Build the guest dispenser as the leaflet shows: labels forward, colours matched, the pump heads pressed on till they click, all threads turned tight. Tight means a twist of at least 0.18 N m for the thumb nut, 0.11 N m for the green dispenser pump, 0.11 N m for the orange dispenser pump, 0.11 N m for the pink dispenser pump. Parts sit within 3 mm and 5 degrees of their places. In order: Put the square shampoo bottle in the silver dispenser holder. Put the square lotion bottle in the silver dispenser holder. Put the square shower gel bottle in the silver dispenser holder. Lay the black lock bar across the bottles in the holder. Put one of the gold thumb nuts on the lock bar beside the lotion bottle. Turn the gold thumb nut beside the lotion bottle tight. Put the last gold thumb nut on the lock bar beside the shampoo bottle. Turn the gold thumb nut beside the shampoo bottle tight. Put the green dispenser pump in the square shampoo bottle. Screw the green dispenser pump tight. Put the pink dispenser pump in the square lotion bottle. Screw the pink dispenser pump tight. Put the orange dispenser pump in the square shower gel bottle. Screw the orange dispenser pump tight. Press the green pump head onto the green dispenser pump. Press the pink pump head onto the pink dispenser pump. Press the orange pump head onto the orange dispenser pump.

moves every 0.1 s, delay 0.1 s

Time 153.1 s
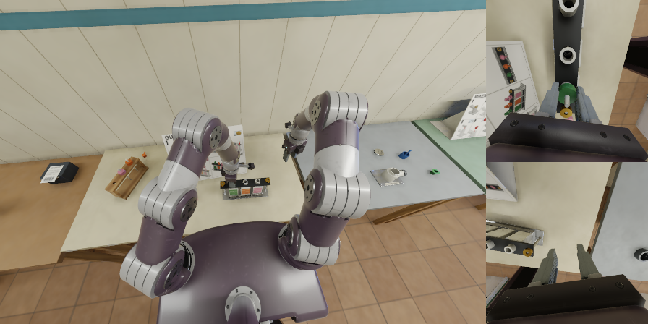C556 R560664370500600499589501546038e553556323 L490683349499600501481501402032e478564318

L499499499500560500500
L500499499500561500500
L500499499500561500500
L499499499500561500500
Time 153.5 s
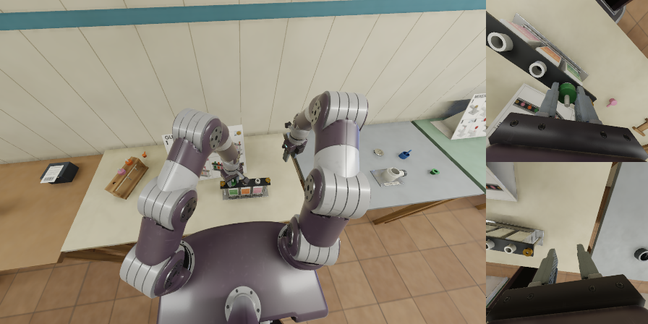C556 R560664370500600499589501546038e553556323 L490683349499600501407500464032e478564318

L499499499500560500500
L500499499500560500500
L500499499500561500500
L499499499499561500500
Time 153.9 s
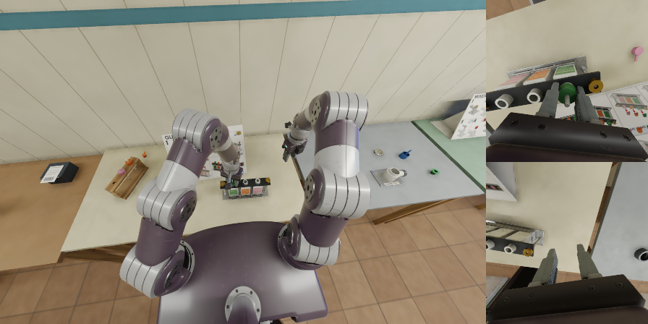C556 R560664370500600499589501546038e553556323 L490683349500600502413499550032e478564318

L499498499499561500500
L499498499500561500500
L500498499500561500500
L500498499500561500500
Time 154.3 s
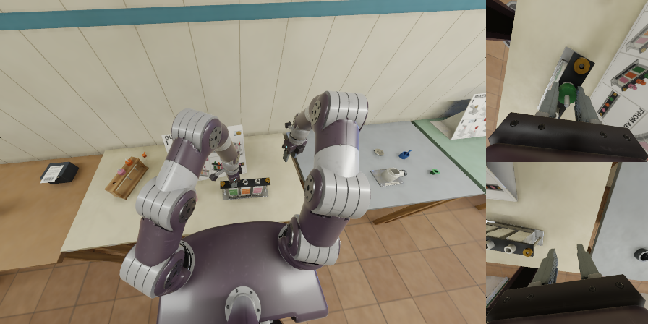C556 R560664370500600499589501546038e553556322 L490683349500600501474499597032e478565318

L499498499500561500500
L499498499500561500500
L499498499500560500500
L499498499500560500500
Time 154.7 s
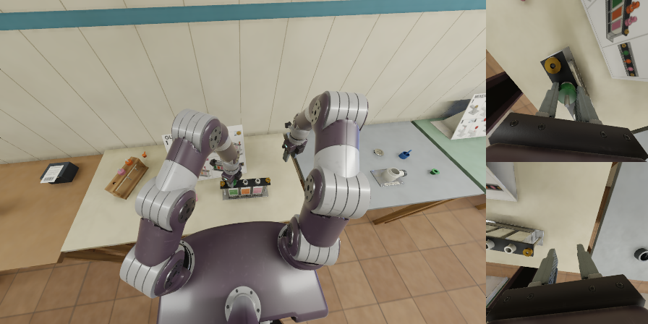C556 R560664370500600499589501546038e553556322 L490684349500600501568499573032e478565318

L499498499500561500500
L499497499500561500500
L499497499500557500500
L499497499500535500500
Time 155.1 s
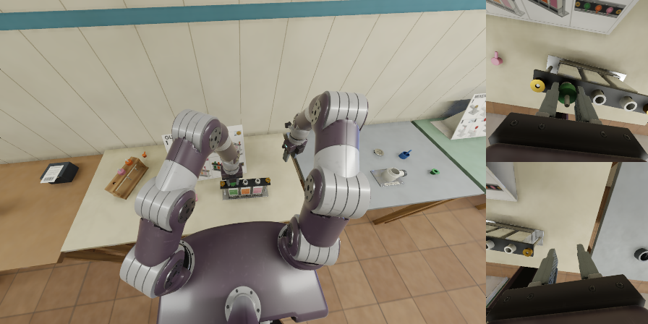C556 R560664370500600499589501546038e553556322 L490684349500600500600500504032e478565318

L499497499501513500500
hold
hold
L499497499500500500500
hold
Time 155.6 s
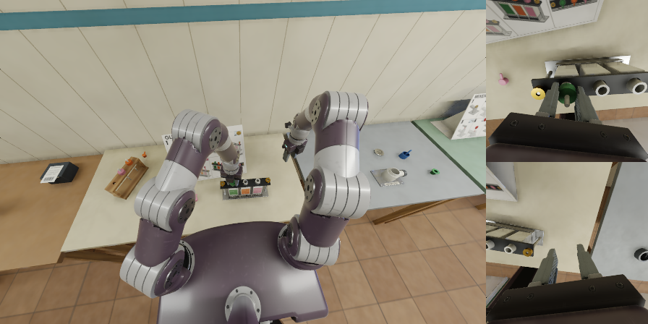C556 R560664370500600499589501546038e553556322 L490684349500600500599500483032e478565318

L500497499501500500510
hold
hold
hold
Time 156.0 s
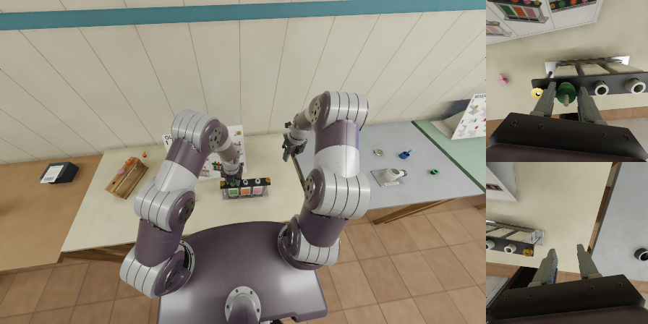C556 R560664370500600499589501546038e553556322 L490683349500600501599500483042e478565318

L498500498500487500500
L498500499500463500500
L499500499500446500500
L500499499500440500500
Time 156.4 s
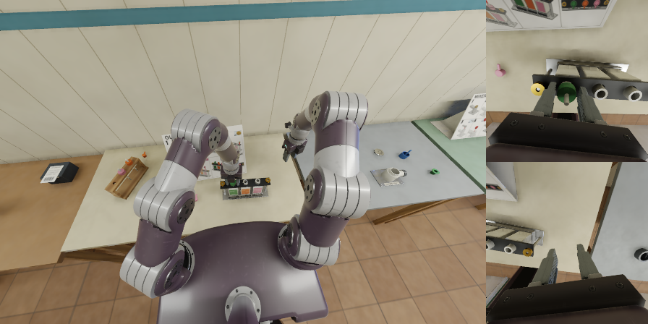C556 R560664370500600499589501546038e553556323 L490683349500600501598500518042e478565318

L500499499500439500500
L499499498500439500500
L498499498500439500500
L499499499500439500500
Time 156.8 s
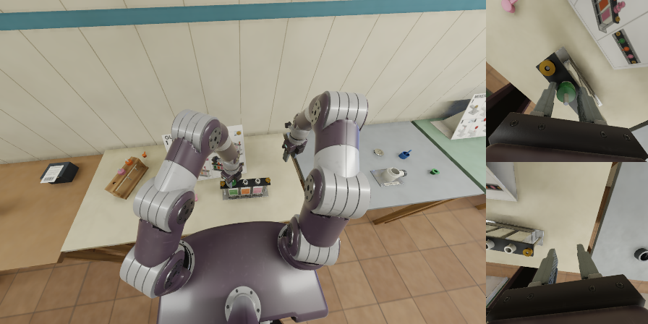C556 R560664370500600499589501546038e553556323 L490683349500600501547499588042e478565317

L499500499500439500500
L499500499500439500500
L499499499501440500500
L499498499501440500500
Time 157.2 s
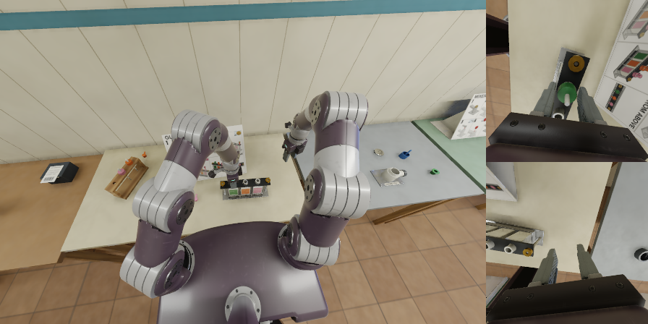C556 R560664370500600499589501546038e553556323 L490683349500600501460499592042e478565317

L499499499500439500500
L499499499500439500500
L499499499500439500500
L500499498500439499500
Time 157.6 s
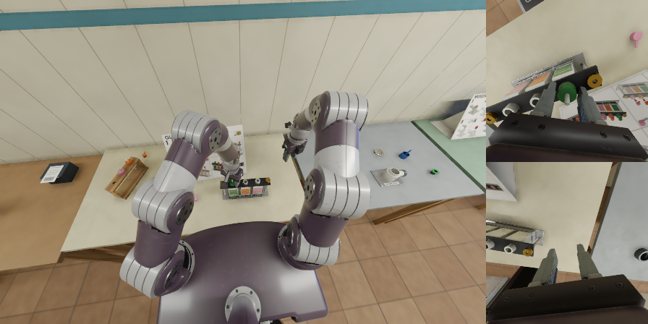C556 R560664370500600499589501546038e553556323 L490683349499600501403499526042e478565317

L500499498500439499500
L499499499501439500500
L499500499500440500500
L499500498500440500500
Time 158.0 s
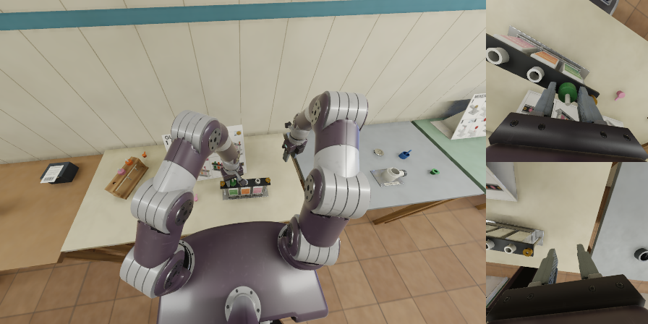C556 R560664370500600499589501546038e553556323 L490683349499600501420500441042e478565317

L499499498500439500500
L499499499501439500500
L499499499501453500460
L499499499500477500460
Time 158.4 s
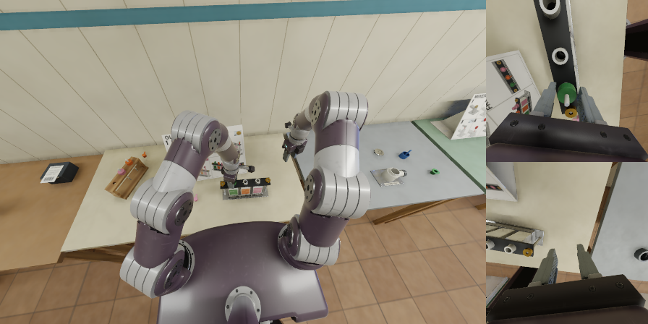C556 R560664370500600499589501546038e553556323 L490683349499600500494500400042e478565317

L500499499500494500463
hold
L499499499500514500500
L499499499500537500500
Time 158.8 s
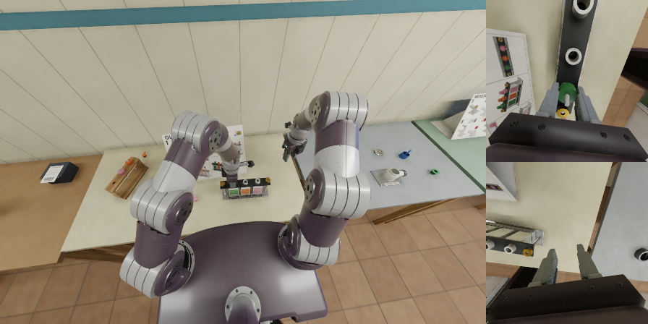C556 R560664370500600499589501546038e553556323 L490683349499600500504500400032e478565317

L499499499500554499500
L499499499500560500500
L499499499500561500500
L500499499500561500500
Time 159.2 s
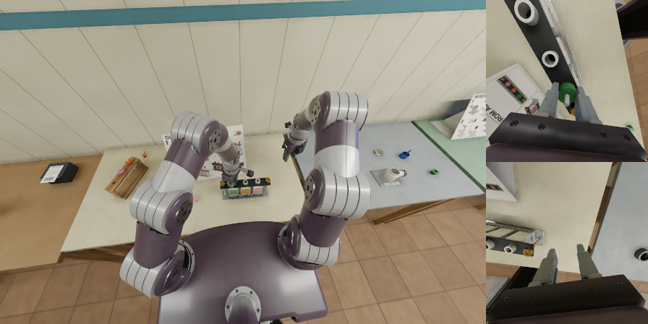C556 R560664370500600499589501546038e553556323 L490683349499600501432500426032e478565317

L500499499500561500500
L499499499500561500500
Re500502501 L499499499500561500500e500499504
L500499499499561500500
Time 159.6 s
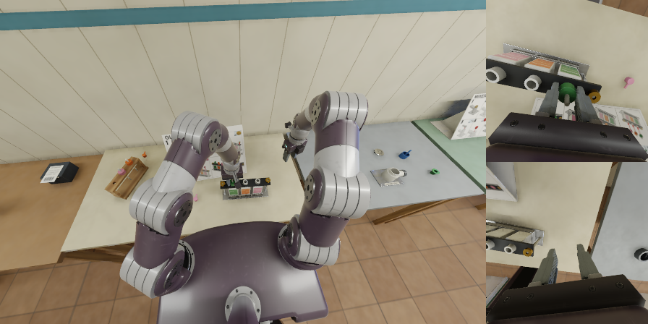C556 R560664370500600499589501546038e553556322 L490683349499600501400499507032e478565317

L500500499500561500500
L499499499500560500500
L499499499500560500500
L500499499500561500500
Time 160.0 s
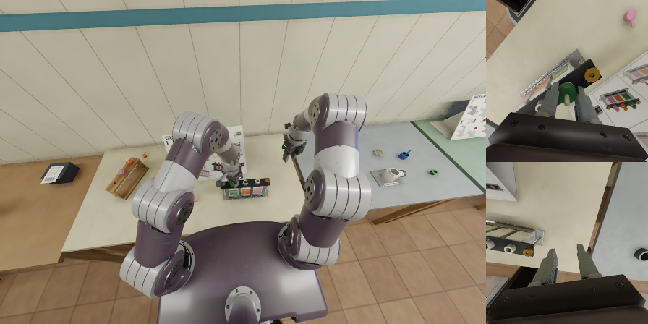C556 R560665370500600499589501546038e553557322 L490684349500600501443499582032e478566318

L500499499500561500500
L499499499500561500500
L499499499500561500500
L499499499500561500500
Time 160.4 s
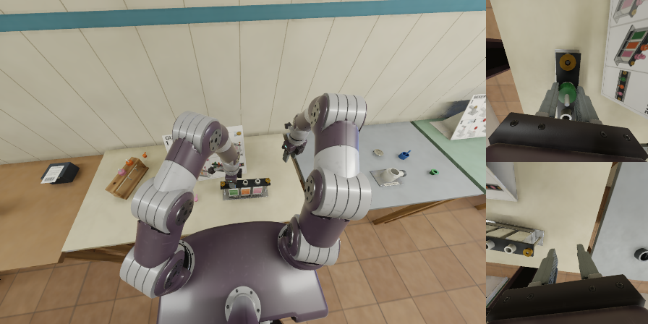C556 R560665370500600499589501546038e553557322 L490685349500600501529499596032e478566318

L499499499500561500500
L499499499500561500500
L499499499500561500500
L499499499500561500500
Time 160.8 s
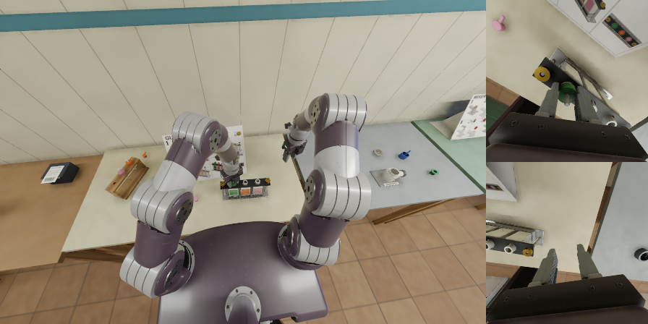C556 R560665370500600499589501546038e553557322 L490685349500600500593500536032e478566318

L499499499500547500500
L499499499500524500500
hold
hold
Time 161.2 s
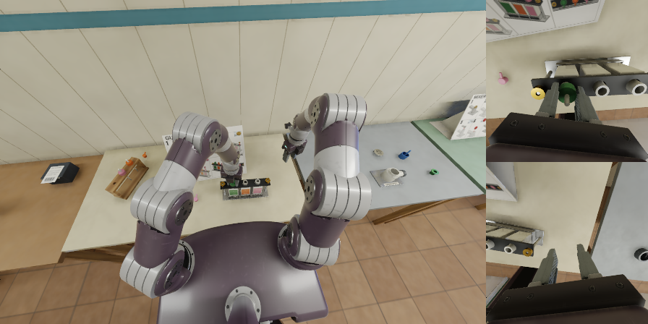C556 R560665370500600499589501546038e553557322 L490685349500600500598500483032e478566318

hold
hold
L499499498
hold
hold
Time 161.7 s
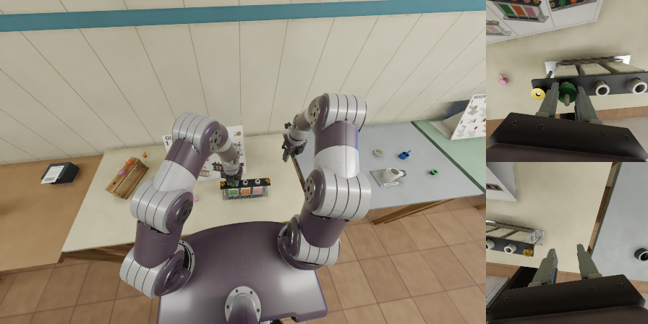C556 R560665370500600499589501546038e553557322 L490685349500600500599500483032e478566318

hold
L499499498500500500510
hold
hold
L499499499
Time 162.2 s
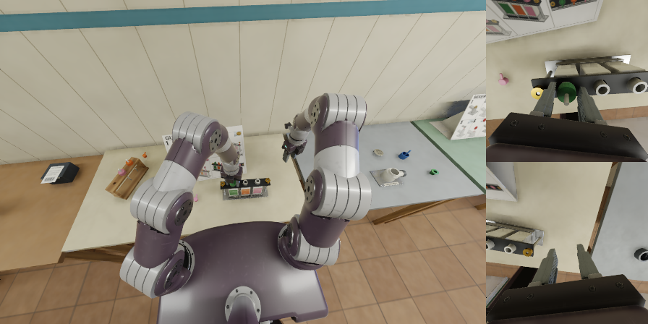C556 R560665370500600499589501546038e553557322 L490685349500600500599500483042e478566318

L499499499501486500500
L499499499501463500500
L499499499500446500500
L499499500500440500500
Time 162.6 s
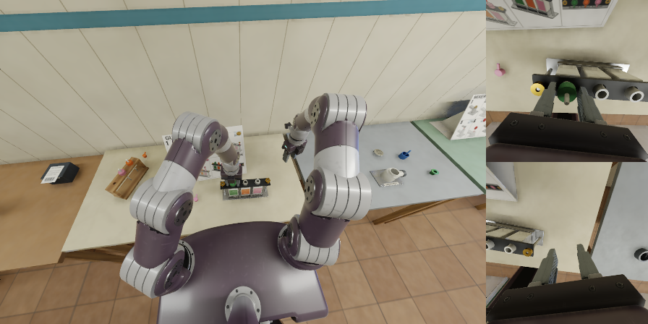C556 R560665370500600499589501546038e553557322 L490685349500600501598500518042e477566317

L499499499500439500500
L499499499501439500500
L499499499501439500500
L499499499500439500500
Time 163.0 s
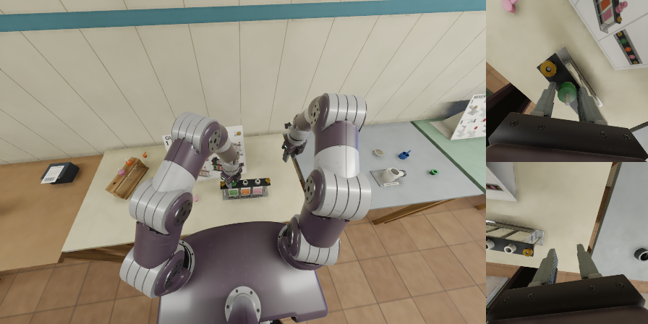C556 R560665370500600499589501546038e553557322 L490685349500600501547499588042e477566317

L499499499500440500500
L499500499500440500500
L500500499500439500500
L500499499500439500500
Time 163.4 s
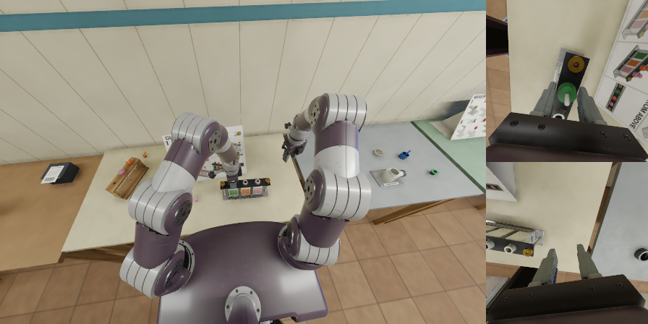C556 R560665370500600499589501546038e553557322 L490685349500600501461499592042e478566317

L499499499501440500500
L499499499501439500500
L499499498500439500500
L499499498500439499500
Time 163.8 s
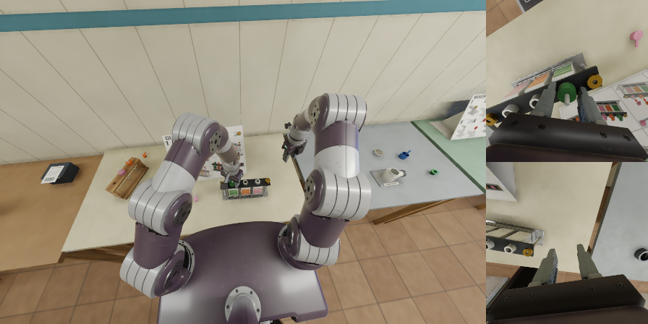C556 R560665370500600499589501546038e553557322 L490685349499600502407499537042e478566317

L499499499500439499500
L499499499500440500500
L499500499500440500500
L499500499501440500500
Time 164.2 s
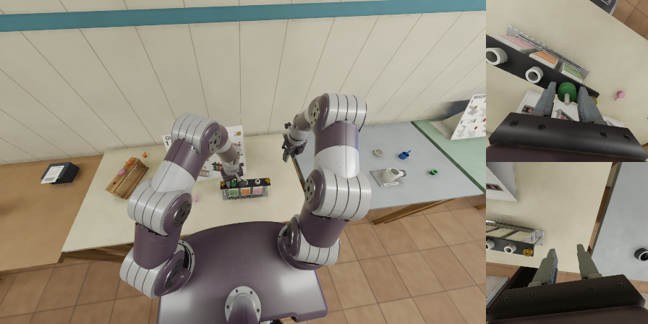C556 R560665370500600499589501546038e553557322 L490685349499600501413500450042e477567317

L499499499501439500500
L500498499500439500500
L500499499500439500500
L499499499501440500500
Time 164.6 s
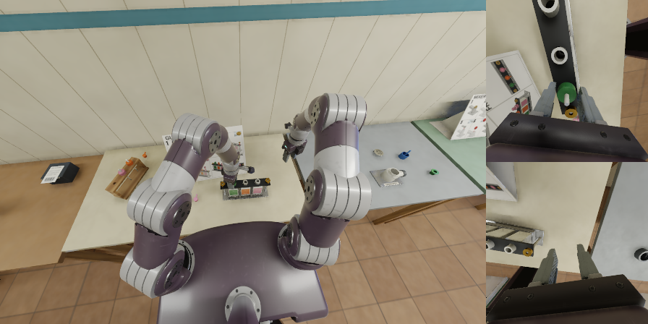C556 R560665370500600499589501546038e553557322 L490685349499600500496500400042e477567317

L499499499501439500500
L499499499501439500500
L499500498500453500500
L499499498500477500500
